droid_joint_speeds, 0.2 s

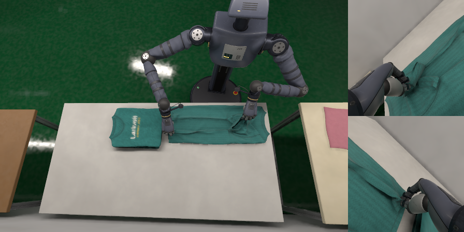R joints 55 64 -72 98 58 -36 23, 590 -302 845, 13 5 -99, 93 34 14, 0, tips 17 41 124, 23 54 126, 8 51 126, -13 47 121, -27 48 109. L joints 34 45 -57 141 13 -96 68, 423 144 893, 14 0 -99, -99 0 -14, 0, tips 15 -43 124, 21 -52 126, 6 -49 126, -12 -47 122, -28 -49 109. Torso joints 675. Base. Camera 909 -145 2107, -32 -12 -94, -19 98 -6

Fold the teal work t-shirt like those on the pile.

[-0.16, 0.07, 0.06, 0.13, -0.39, 0.12, 0.35, 1.00, 0.000, 0.000, 0.000, 0.000, 0.000, 0.000, 0.000, 0.000, 0.000, 0.000, 0.000, 0.000, 0.000, 0.000, 0.000, -0.15, 0.02, -0.11, 0.06, -0.21, 0.03, 0.07, 1.00, 0.000, 0.000, 0.000, 0.000, 0.000, 0.000, 0.000, 0.000, 0.000, 0.000, 0.000, 0.000, 0.000, 0.000, 0.000, 0.000, 0.000, 0.000, 0.00]
